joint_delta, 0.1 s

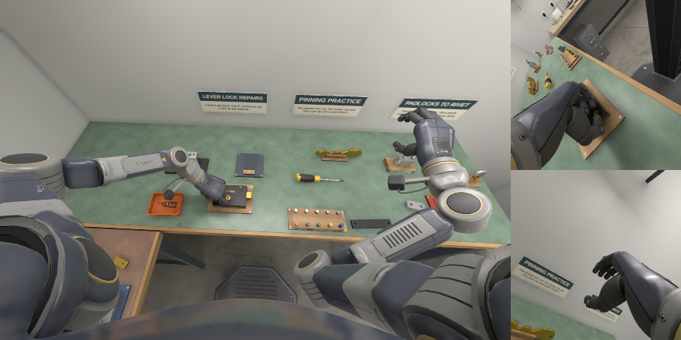R joints -37 17 89 123 50 -66 -53, 479 -357 355, 77 -4 -64, 64 -3 77, 50, tips 15 14 124, 21 79 126, 4 79 125, -12 80 122, -28 82 109. L joints 49 69 -124 75 -57 49 80, 392 169 32, 0 0 -100, 28 96 0, 6, tips 17 -32 106, 18 -63 107, 6 -43 69, -10 -41 61, -21 -40 55. Torso joints 772. Base. Head 3 58. Camera 102 5 739, 53 3 -85, 5 -100 0

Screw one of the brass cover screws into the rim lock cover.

R502501497498498501499500t500500500i500500500m500500500r500500500l500500499 L568524428601483276723501t500501501i500500500m500500502r500500502l500500502 B500500500
